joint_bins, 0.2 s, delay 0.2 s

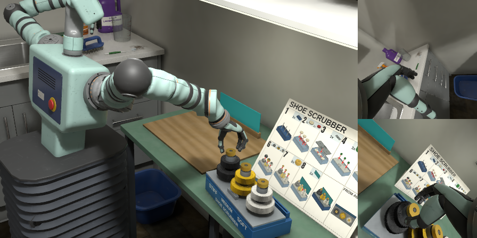R joints 67 139 -84 135 83 -35 58, 323 -492 179, 0 0 -100, 95 -32 0, 44, tips 12 11 104, 17 68 105, 3 67 105. L joints 112 120 -78 126 119 -110 103, 380 450 342, 0 0 -100, -76 -64 0, 81, tips 13 10 103, 18 -89 104, 3 -90 105. Torso joints 219. Base. Camera -543 -1285 862, 57 69 -45, 78 -63 2

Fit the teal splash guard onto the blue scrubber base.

125 95 157 134 122 88 179 135 128 128 128 128 128 128 128 128 128 128 128 128 128 128 128 128 255 128 128 128 128 128 128 128 128 128 128 128 128 128
